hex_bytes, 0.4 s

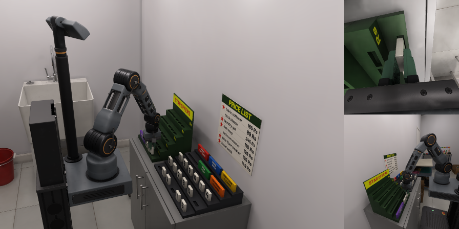R -83 898 1488, 0 100 1, -93 0 -36, 11. Base. Camera 978, 2 42 91, 100 -4 0

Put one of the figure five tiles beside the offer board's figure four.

806806844800800800FFF800800800
